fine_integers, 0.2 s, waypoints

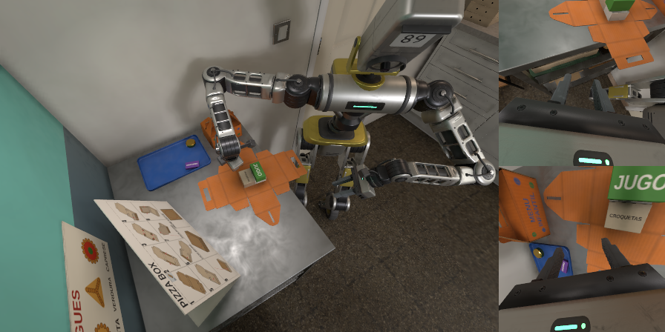R 214 -463 956, -37 -17 -91, 65 66 -39, 72. L 292 -40 926, 2 -72 -69, -100 -2 0, 40. Base. Camera 723 -297 1696, -55 -9 -83, -11 99 -4
21376,-46332,95551,-11070,-26001,4489,7156,29243,-3963,92558,17698,-17299,7556,3977,0,0,0

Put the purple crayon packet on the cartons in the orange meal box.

21280,-48650,95561,-15393,-24360,4843,7156,29252,-3984,92582,17697,-17300,7559,3977,2,3,3
